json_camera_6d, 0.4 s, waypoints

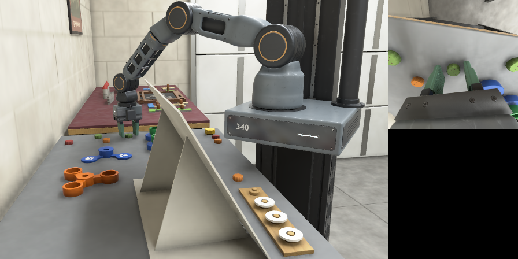R -247 11 1332, 0 97 25, 88 -12 45, 43. Base. Camera 360, -1 -97 -25
{"arm": {"position": [-0.247, 0.011, 1.332], "rotation": [-0.469, -0.221, 0.855, 0.883, -0.122, 0.452], "gripper": 0.043}, "base": [0.000, 0.000, 0.000]}

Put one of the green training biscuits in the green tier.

{"arm": {"position": [-0.247, 0.010, 1.331], "rotation": [-0.468, -0.222, 0.855, 0.883, -0.122, 0.452], "gripper": 0.026}, "base": [0.000, 0.000, 0.000]}
